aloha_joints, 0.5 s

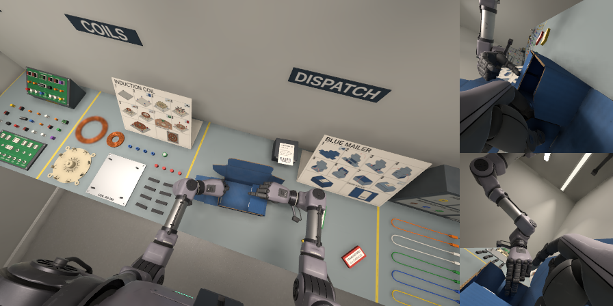R joints 4 7 75 90 -92 -100, 358 -68 979, -3 73 -68, -1 68 73, 48, tips 15 4 124, 24 90 125, 5 44 74, -11 40 66, -27 38 59. L joints -13 -3 94 55 -63 -117, 359 98 897, 47 -21 -86, 1 97 -23, 0, tips 14 -43 123, 21 -55 126, 5 -55 125, -12 -43 56, -28 -40 51. Torso joints 700. Base. Camera 214 16 1788, 35 10 -93, 28 -96 0
[-0.229, -0.045, 1.633, 0.957, -1.103, -2.043, 0.00, 0.014, -0.043, 0.123, 0.021, -0.055, 0.126, 0.005, -0.055, 0.125, -0.012, -0.043, 0.056, -0.028, -0.040, 0.051, 0.069, 0.115, 1.313, 1.575, -1.612, -1.753, 0.50, 0.015, 0.004, 0.124, 0.024, 0.090, 0.125, 0.005, 0.044, 0.074, -0.011, 0.040, 0.066, -0.027, 0.038, 0.059, 0.700, 0.000, 0.000, 0.000]

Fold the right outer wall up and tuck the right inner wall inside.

[-0.229, -0.044, 1.631, 0.958, -1.103, -2.043, 0.00, 0.019, -0.071, 0.108, 0.020, -0.037, 0.118, 0.005, -0.039, 0.116, -0.012, -0.043, 0.056, -0.028, -0.040, 0.051, 0.069, 0.276, 1.335, 1.733, -1.645, -1.725, 0.53, 0.016, 0.001, 0.124, 0.024, 0.090, 0.125, 0.005, 0.043, 0.074, -0.011, 0.041, 0.066, -0.027, 0.037, 0.059, 0.700, 0.000, 0.000, 0.000]
